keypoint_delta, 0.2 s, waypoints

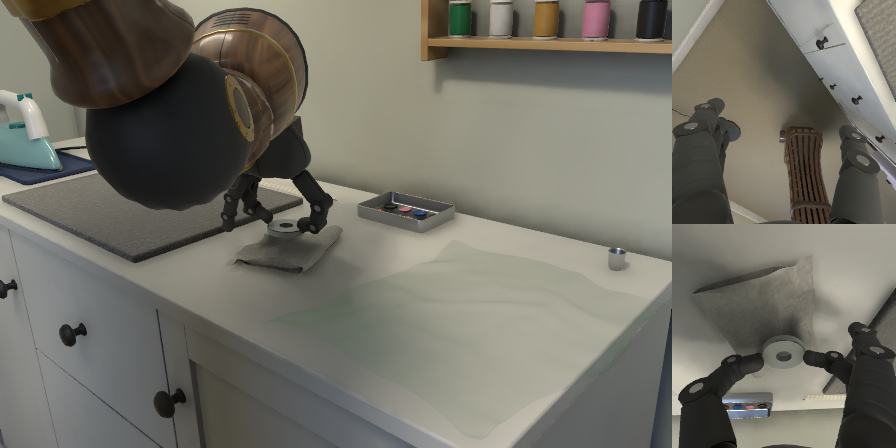R -77 285 786, 5 97 23, -86 -7 50, 41, tips 0 -31 129, 23 79 145, 0 28 131, -23 77 145. L -694 139 863, 0 100 0, 100 0 3, 126, tips 0 76 145, 23 -74 147, 0 -74 147, -23 -74 147. Camera 314, -1 34 94, 100 4 0

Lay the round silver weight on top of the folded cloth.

R499508499489499508514502494t500506498i500500500m500489496r500501500 L499499500
